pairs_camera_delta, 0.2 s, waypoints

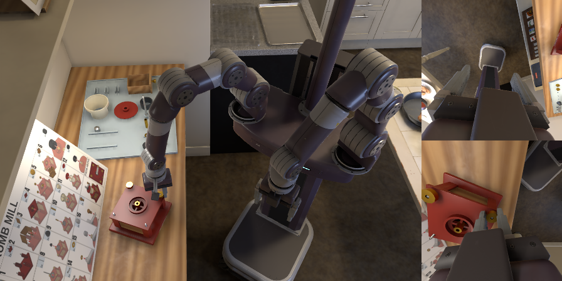R -186 196 1357, -1 63 78, 97 -18 16, 25. L 183 191 1071, 0 62 78, -85 -42 33, 94. Base. Camera 1292, 0 -62 -78

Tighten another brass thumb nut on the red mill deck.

R: position x=+1 y=+0 z=+1 rotation rx=+0.0 ry=+0.0 rz=-0.1 grip=+15 | L: position x=+0 y=+0 z=+0 | base forward=+0 left=+0 turn_left=+0.0
